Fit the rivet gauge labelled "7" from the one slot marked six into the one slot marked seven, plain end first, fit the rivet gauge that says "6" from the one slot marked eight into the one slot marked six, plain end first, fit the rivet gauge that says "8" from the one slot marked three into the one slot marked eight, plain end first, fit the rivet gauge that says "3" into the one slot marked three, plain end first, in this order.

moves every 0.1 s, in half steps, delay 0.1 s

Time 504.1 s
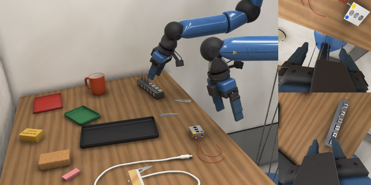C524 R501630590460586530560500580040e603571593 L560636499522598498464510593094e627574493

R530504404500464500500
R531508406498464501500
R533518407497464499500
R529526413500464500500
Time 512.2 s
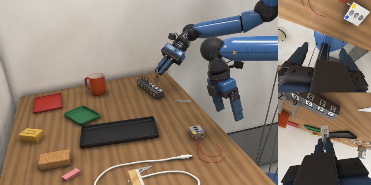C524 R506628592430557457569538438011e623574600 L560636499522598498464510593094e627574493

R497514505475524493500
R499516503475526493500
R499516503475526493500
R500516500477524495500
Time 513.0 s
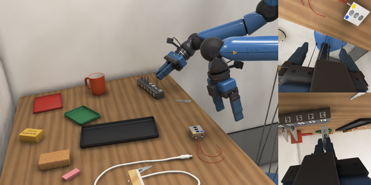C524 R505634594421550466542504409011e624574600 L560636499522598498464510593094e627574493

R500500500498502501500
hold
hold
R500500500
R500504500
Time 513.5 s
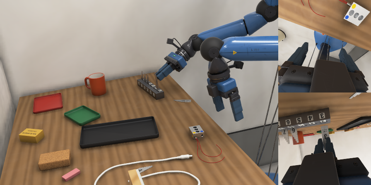C524 R505634594420550466540501408011e624574600 L560636499522598498464510593094e627574493

R501508502
R501510502
R500508500
R500508500
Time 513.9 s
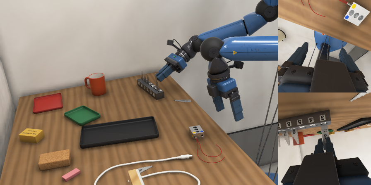C524 R505636595420550466540502408011e624574600 L560636499522598498464510593094e627574493

R502510499
R502510499
R500510500
R500510500
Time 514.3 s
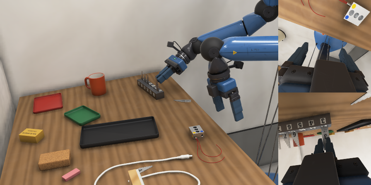C524 R505638595420550466540502408011e623574600 L560636499522598498464510593094e627574493

R500510500
R500510500
R500510500
R500508500
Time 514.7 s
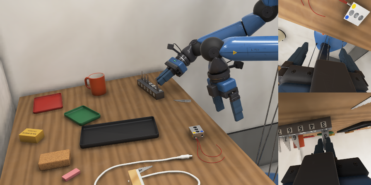C524 R505640594420550466540502408011e622574600 L560636499522598498464510593094e627574493

R500510500
R500510500
R502508499
R502506499
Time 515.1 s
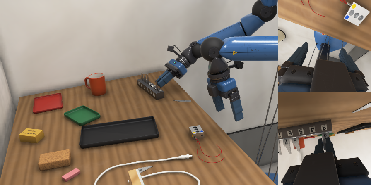C524 R505642594420550466540502408011e620574600 L560636499522598498464510593094e627574493

hold
hold
R500502500499500498521
hold
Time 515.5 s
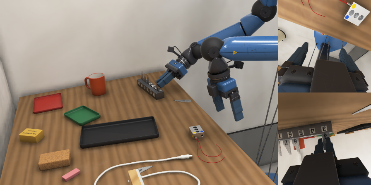C524 R505643594420549466540502408011e620574600 L560636499522598498464510593094e627574493

hold
hold
hold
hold
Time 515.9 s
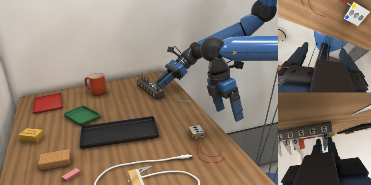C524 R505643594420550466540501408028e620574600 L560636499522598498464510593094e627574493

R504494501
R509488503
R517480507
R525468511
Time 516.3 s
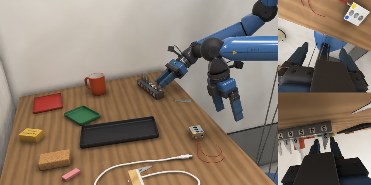C524 R506642595420550466540501408032e621574600 L560636499522598498464510593094e627574493

R531456513500500500528
R531446513
R529436512
R525428511
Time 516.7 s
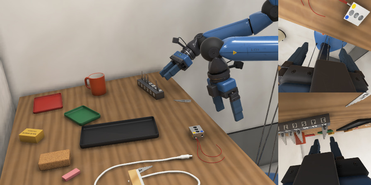C524 R513633597420550466540501408032e631574598 L560636499522598498464510593094e627574493

R518436509
R510454505
R507474502
hold
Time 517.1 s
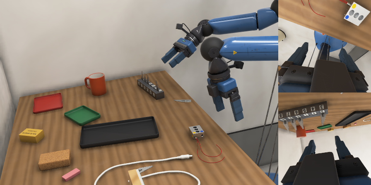C524 R517620599420550466540501408060e638573595 L560636499522598498464510593094e627574493

hold
hold
hold
hold
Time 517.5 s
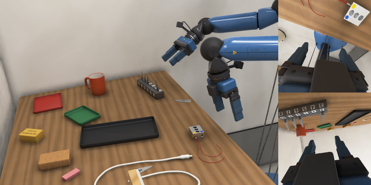C524 R517618600420550466540501408060e638573595 L560636499522598498464510593094e627574493

hold
hold
hold
hold
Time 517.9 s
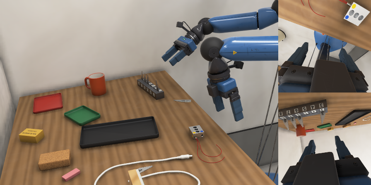C524 R517618600420550466540501408060e638573595 L560636499522598498464510593094e627574493

done
